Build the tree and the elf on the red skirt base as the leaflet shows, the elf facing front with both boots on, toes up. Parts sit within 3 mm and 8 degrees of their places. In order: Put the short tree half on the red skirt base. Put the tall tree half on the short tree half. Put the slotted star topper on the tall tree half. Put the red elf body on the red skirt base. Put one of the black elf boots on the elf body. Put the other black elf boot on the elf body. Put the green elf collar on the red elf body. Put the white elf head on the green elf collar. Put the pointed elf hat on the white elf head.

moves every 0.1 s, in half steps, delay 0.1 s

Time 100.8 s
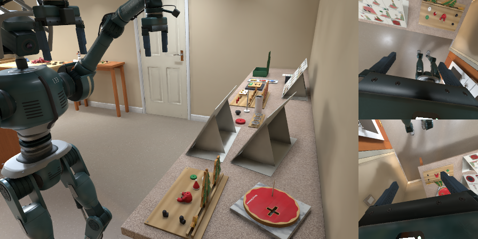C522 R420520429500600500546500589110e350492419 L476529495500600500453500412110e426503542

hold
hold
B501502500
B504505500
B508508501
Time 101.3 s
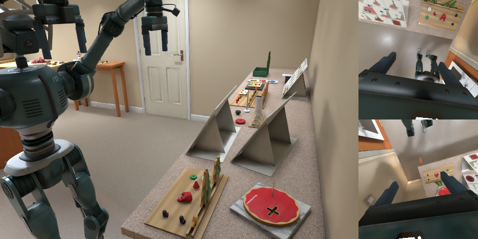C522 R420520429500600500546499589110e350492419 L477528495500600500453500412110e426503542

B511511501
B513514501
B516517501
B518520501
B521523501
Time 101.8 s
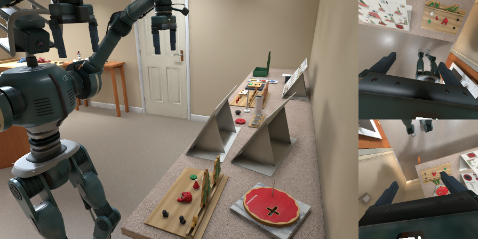C522 R430520433500600500546500589110e359492422 L486528499500600500454500411110e434503545

B524526502
B526528502
B527530502
B529532502
B531534502
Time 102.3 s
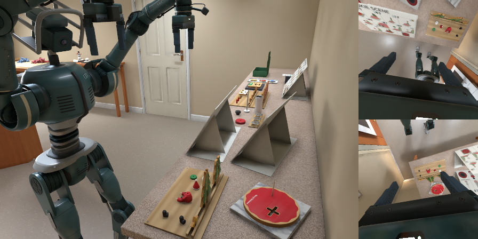C522 R449520440500600500545500589110e377492429 L506528507500600500454500411110e452503552

B532536502
B533537503
B535538503
B535538503
B535539502
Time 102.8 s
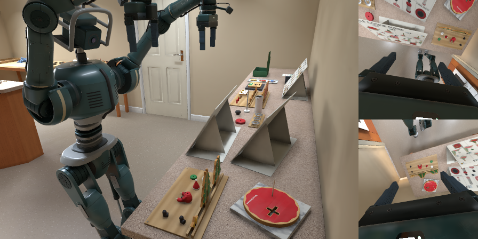C522 R475520451500600500544500590110e403492439 L531528518500600500455500411110e477503563

B536539502
B536539502
B535538503
B534538503
B534537503
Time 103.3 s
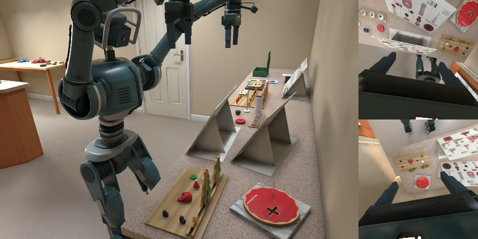C522 R503520462500600500543500590110e431492449 L558529530500600500456499410110e503503574

B533536502
B531534502
B529532502
B528530502
B526529502
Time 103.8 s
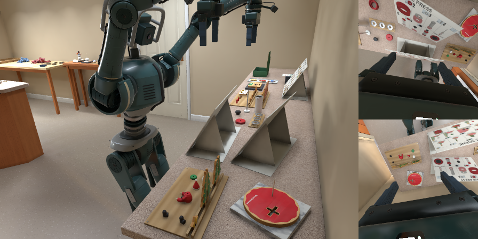C522 R527520472500600500543500590110e456492459 L582529541500600500457499410110e527503584

B524526502
B522524502
B519521501
B516518501
B514515501
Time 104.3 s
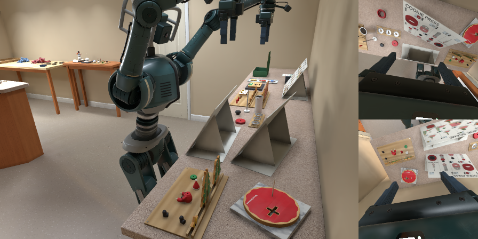C522 R545520480500600500542500591110e474492466 L598529548500600500457499410110e544503592

B511512501
B508509500
B505505500
hold
hold
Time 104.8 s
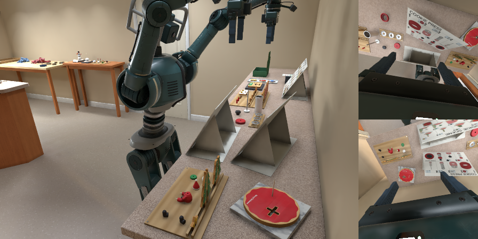C522 R551520483500600500542500591110e481492469 L605529551500600499457499410110e552503595

hold
hold
hold
hold
hold
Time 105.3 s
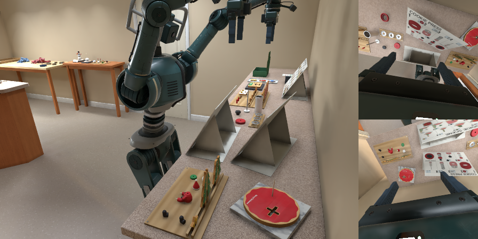C522 R551520482500600500542500591110e481492469 L605529551500600500457500410110e552503595

R504522498500500500460e500504484
R511548494500500500460e504510466
R515576490500500500460e508520445
R516600487500500500460e513532429
R509616484500500500460e514542422
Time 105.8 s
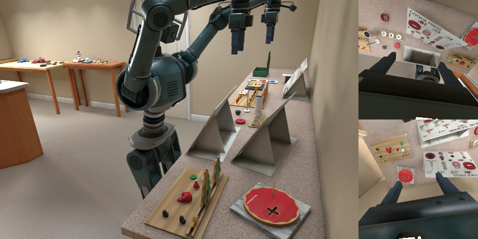C522 R553532481500600500542500591084e482494462 L604528551500600500457499410110e552503595

R502622478500504500460
R494624473500520500460e500536438
R489624472500538500467e498536442
R485622469500558500500e498538446
R483622466500574500500e500542450
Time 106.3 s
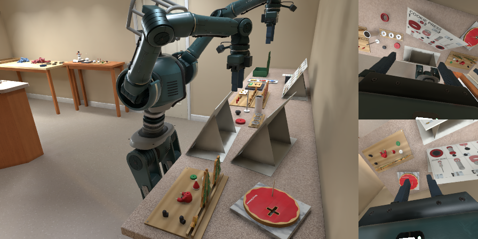C522 R552566474500600500560500580039e484505444 L604528551500600500457499410110e552503595

R483620461500584500500e504554445
R480622461500590500500e505568438
R478622460499592498500e503574439
R477618458499590498500e499578444
R473610460500584500500e492580448
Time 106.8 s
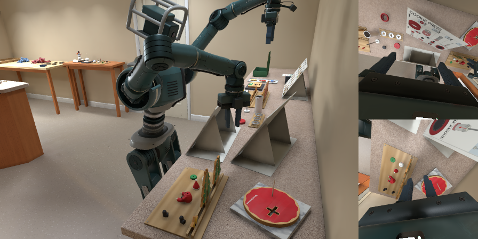C522 R547600464500600500599500512028e485521429 L605528551500600500457500410110e552503595

R472600461500574500500e486580453
R473578467498554501500e483558466
R476554477500536500500e483540477
R484528488499518498500e484528484
R493510495499506498500e490520490
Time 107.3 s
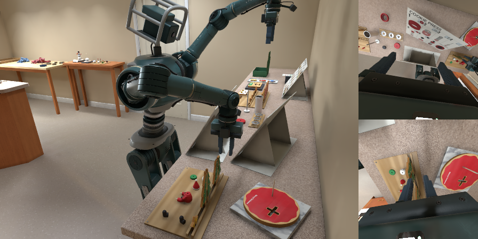C522 R540621455500600501592500460028e481538418 L604528551500600500457500410110e552503595

R497502499
hold
hold
R482508505
R466520512
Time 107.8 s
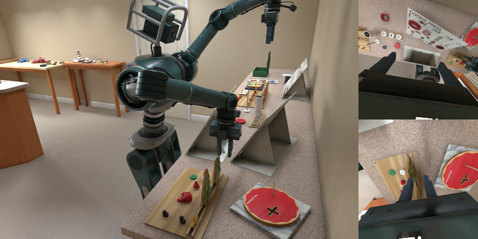C522 R539622455501600500591499459028e480541416 L605528551500600500457500410110e552503595

R466532512502500499500
R477538508e492526490
R489536504e497534490
R497530499
R499518498
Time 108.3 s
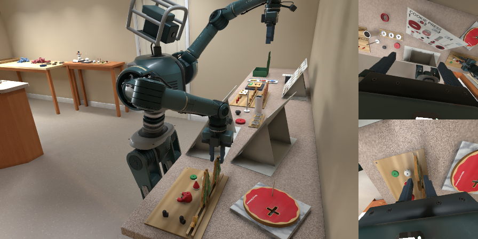C522 R532631457501600501591500459028e477546414 L605528551500600500457500410110e552503595

R500506500500500500480
hold
hold
hold
hold
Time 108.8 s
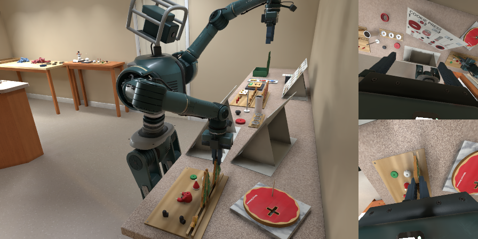C522 R533632457501600501591500459008e477548414 L604528551500600500457500410110e552503595

hold
R500496500
R500480500
R502464499
R506462494500502500500
R514472483500504500500
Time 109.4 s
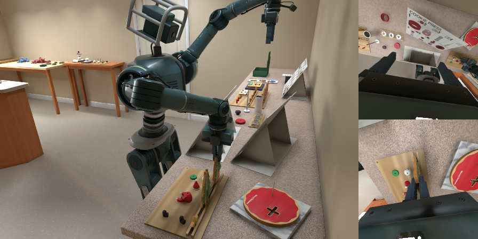C522 R533627457501600501591499459008e476546414 L604528551500600500457500410110e552503595

R531478460500510500500
R547480435501514502500
R561480412501520502500
R567482394498524501500
R575484388497526499500e531502510
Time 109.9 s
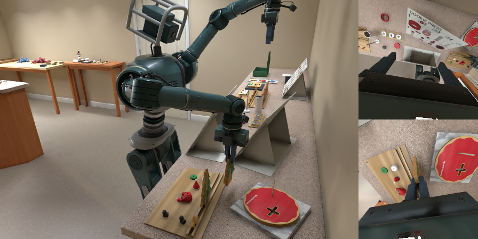C522 R546621437500600501584500445008e477546414 L604528551500600500457500410110e552503595

R579488390498526501500e546502518
R584492399498526501500e565510526
R587496413497522499500e578520534
R576506440499516498500e575526536
R559512463499510498500
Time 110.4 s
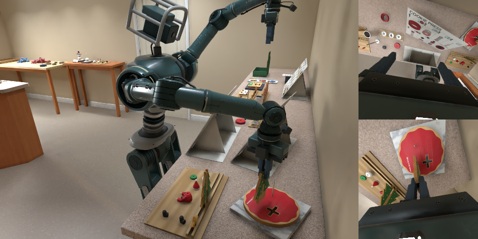C522 R566619414499600501571501429008e491549420 L605529551500600500457500409110e552503595

R535510481
R515506494
hold
hold
hold
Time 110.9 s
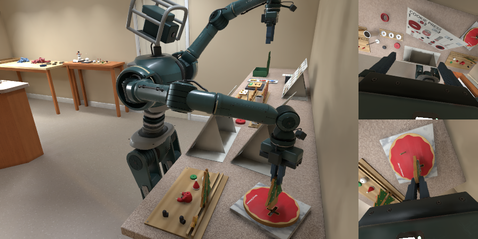C522 R573621410500600500569500427008e500553425 L604528551500600500457500410110e552503595

R503514496
R504526495
R504528498
R503524501
R501522502
R500522500
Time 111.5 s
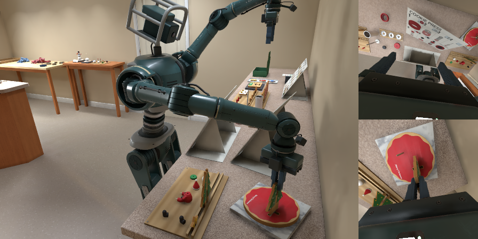C522 R574627410500600500569500427008e502556426 L604528551500600500457500410110e552503595

R499522498
R502510499
hold
R500500500
hold
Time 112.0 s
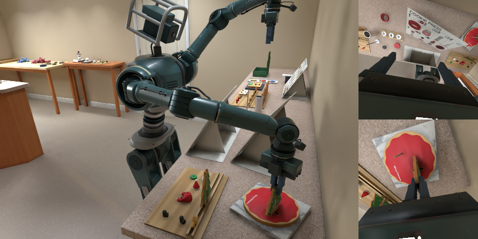C522 R573630410500600500569500427008e502558426 L604528551500600500457500410110e552503595

hold
R500500500500500500510
hold
hold
hold
R500488500
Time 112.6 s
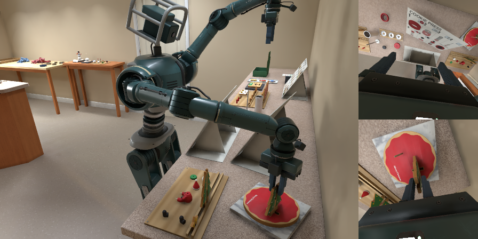C522 R573630410500600501569500427018e502558426 L604528551500600500457500410110e552503595

R500468500
R494458501500498500500
R484462504500496500500
R461468512500490500500
R429468521500482500500
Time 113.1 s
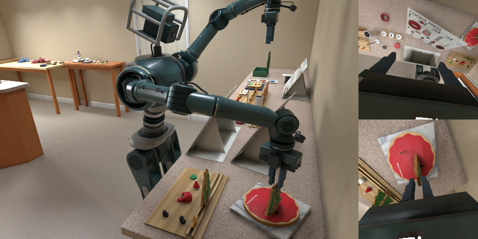C522 R572623410500600500570500428018e499554424 L605528551500600500457499410110e552503595

R399470528500474500510e396460452
R380472535501468502500
R372476537501468502500
R372480537501470502500
R388488532501476502500
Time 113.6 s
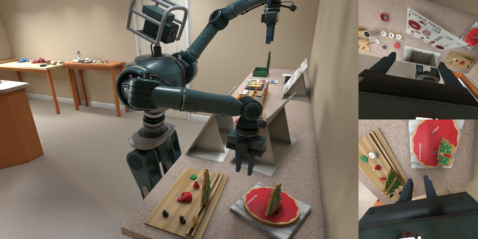C522 R545615418501600499585499447028e471546413 L604528551500600500457499410110e552503595

R414496527501486502500
R446502518502494504500
R473504508
hold
R498502501500500500500
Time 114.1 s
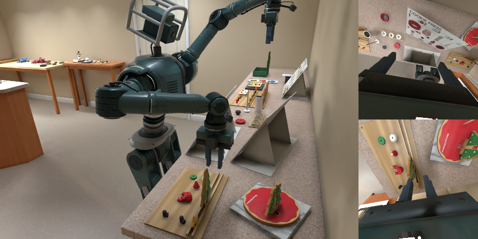C522 R525613424500600500591500458028e452549410 L604528551500600500457499410110e552503595

R500502500
hold
hold
R485510506
R470520512502500499500
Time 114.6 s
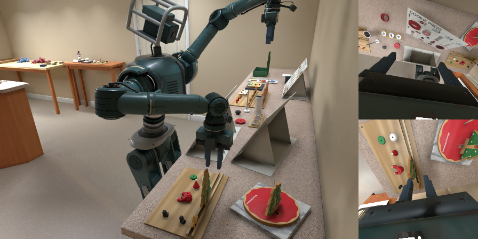C522 R525614424500600500591500458028e451550410 L605528551500600500457500410110e552503595

R470530512e475510500
R477534508
R489532504
R496526502500498500500
R500514500
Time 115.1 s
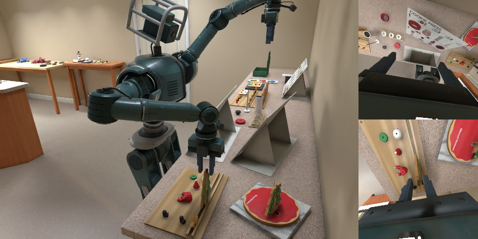C522 R519622426501600501591500458028e446552410 L604528551500600500457500410110e552502595

R500504500500500500480
hold
hold
hold
R500496500
